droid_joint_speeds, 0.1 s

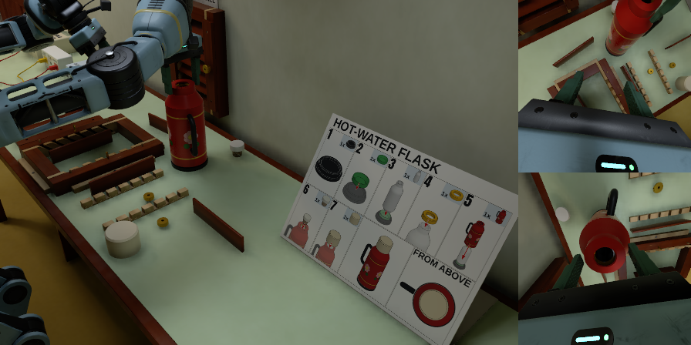R joints 125 10 -80 56 -90 104 125, 621 -87 236, -1 0 -100, -98 -19 1, 78. L joints 109 27 -58 117 -109 99 47, 493 56 264, 42 -28 -86, -55 -83 0, 70. Torso joints 394. Base. Camera 121 -1189 740, 47 70 -54, 83 -56 0

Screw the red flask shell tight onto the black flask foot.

[0.00, 0.01, 0.01, 0.03, 0.00, -0.03, -2.08, 0.30, 0.00, 0.00, 0.00, 0.00, 0.00, 0.00, 0.00, 0.37, 0.000, 0.000, 0.000, 0.00]
